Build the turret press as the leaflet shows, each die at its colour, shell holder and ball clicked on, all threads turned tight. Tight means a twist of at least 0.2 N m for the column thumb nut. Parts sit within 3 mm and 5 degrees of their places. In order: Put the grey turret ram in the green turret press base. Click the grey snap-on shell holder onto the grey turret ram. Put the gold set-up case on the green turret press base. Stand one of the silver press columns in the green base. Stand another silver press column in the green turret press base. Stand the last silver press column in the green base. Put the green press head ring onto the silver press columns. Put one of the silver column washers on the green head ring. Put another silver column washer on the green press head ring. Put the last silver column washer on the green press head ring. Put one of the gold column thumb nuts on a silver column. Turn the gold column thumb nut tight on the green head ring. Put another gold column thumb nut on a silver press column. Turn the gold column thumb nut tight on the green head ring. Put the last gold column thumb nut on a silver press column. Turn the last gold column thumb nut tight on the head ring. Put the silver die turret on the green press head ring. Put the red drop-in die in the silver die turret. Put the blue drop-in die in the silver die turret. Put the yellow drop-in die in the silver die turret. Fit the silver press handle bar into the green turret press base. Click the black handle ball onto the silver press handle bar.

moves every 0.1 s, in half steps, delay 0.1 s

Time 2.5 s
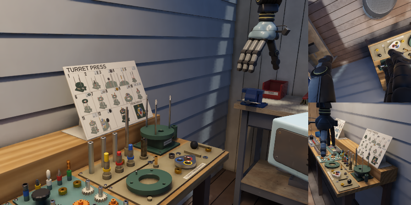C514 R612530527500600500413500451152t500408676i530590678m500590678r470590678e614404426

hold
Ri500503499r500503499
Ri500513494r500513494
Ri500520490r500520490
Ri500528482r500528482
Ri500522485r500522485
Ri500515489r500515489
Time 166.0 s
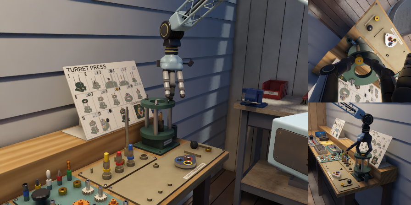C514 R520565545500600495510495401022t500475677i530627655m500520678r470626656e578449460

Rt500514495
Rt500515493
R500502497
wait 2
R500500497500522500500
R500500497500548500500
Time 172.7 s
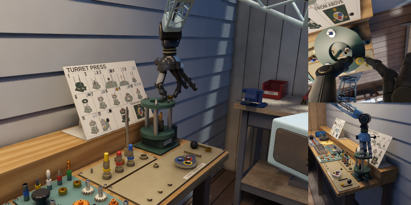C514 R520565545504600503576495565036t500469676i530625657m500529678r470625656e538453438

R501500502501412502500e525476507
R500500500501412502500
R502500499500412500500
R502498499500410500500
R503500500500410500500
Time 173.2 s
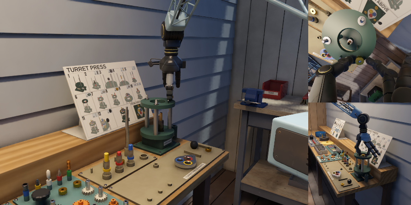C514 R519565545500600505502495600036t500469676i530625657m500529678r470625656e546447441

R500500500500412500500
R500498500500412500500
R502500499500410500500
R503500500498410501500e534498520
R501500502498412501500
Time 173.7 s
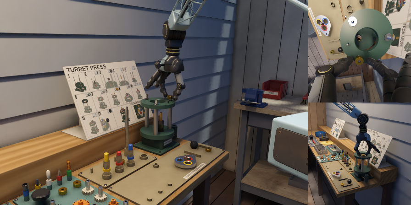C514 R519565545496600504427495568036t500469676i530625657m500529678r470625656e556443446

R498500501500412500500
R500498500500410500500
R502498499500408500500
R503500500500408500500
R500502500500408500500
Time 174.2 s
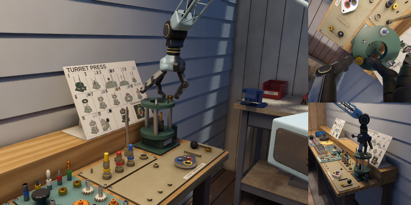C514 R519565545495600500401495490036t500469676i530625657m500529678r470625656e565443451

R500500500498408501500
R500500500498406501500
R500502500500406500500
R500502500500408500500e515514514
R500498500500408500500
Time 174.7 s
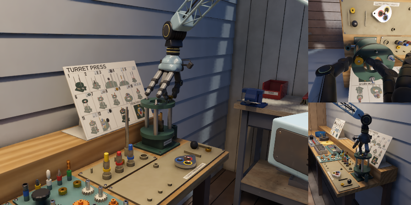C514 R520565545497600496445495417036t500469676i530625657m500529678r470625656e573447457

R500500500500418500500
R501500502500434500500
R500500500500458500500
hold
R500500500500498500500
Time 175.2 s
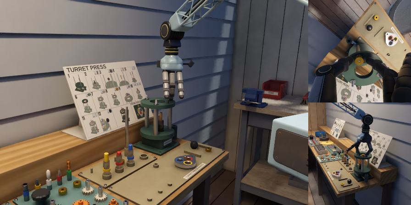C514 R520565545500600495509495400036t500469676i530625657m500529678r470625656e577449460

R500500500
Rt500502500i500502498m500496500r500501499
Rt500508500m500491499
Rm500491499
Ri500502498m500491499
